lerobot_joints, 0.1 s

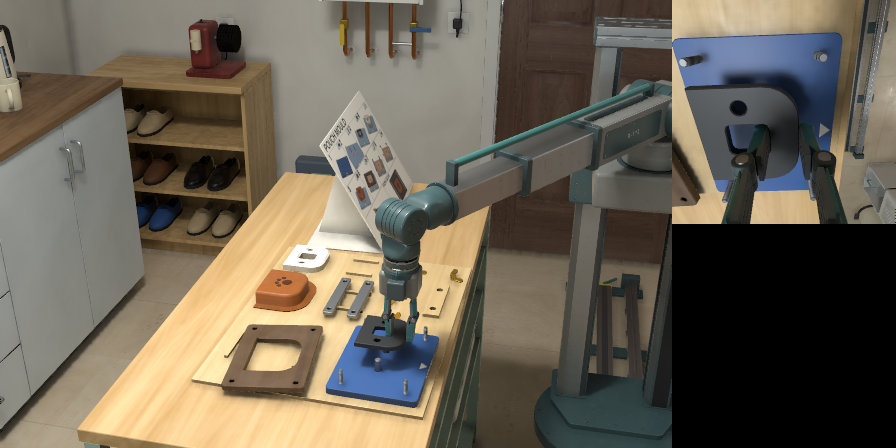R joints 34 89 199 181 0 -90 -33, 741 -475 79, 0 0 -100, 3 100 0, 26. Torso joints 676. Base. Camera 2163 -218 996, -87 -23 -43, -25 97 -2
{"j1.pos": 34.5, "j2.pos": 89.4, "j3.pos": 198.7, "j4.pos": 181.0, "j5.pos": 0.0, "j6.pos": -89.6, "j7.pos": -32.7, "grip.pos": 27, "t1.pos": 676.1, "forward.pos": 0.0, "left.pos": 0.0, "turn_left.pos": 0.0}

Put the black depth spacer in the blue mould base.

{"j1.pos": 33.2, "j2.pos": 88.9, "j3.pos": 205.5, "j4.pos": 187.8, "j5.pos": 0.2, "j6.pos": -88.9, "j7.pos": -31.5, "grip.pos": 0, "t1.pos": 676.2, "forward.pos": -0.2, "left.pos": 0.1, "turn_left.pos": 0.0}
